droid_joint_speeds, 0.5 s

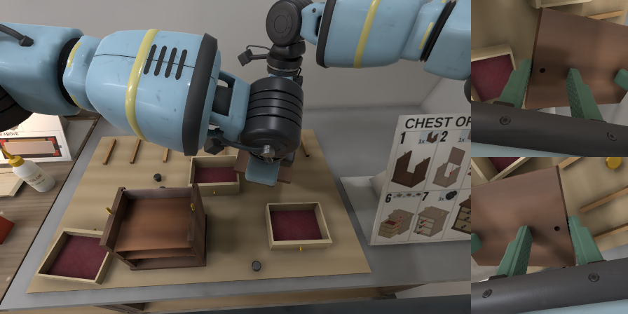R joints 129 18 -109 68 116 -85 -27, 581 -114 175, -14 6 -99, 94 -29 -15, 44. L joints 128 4 -101 104 -103 75 -5, 455 -78 164, 37 -10 -93, 88 -28 38, 42. Torso joints 419. Base. Head -3 50. Camera 185 -4 521, 64 -3 -77, -5 -100 0

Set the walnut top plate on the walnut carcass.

[0.19, 0.03, 0.06, 0.20, 0.16, -0.02, 0.54, 0.62, 0.15, 0.37, 0.18, 0.34, 0.21, 0.00, -0.44, 0.64, 0.002, 0.000, 0.000, 0.000, 0.00, 0.00]
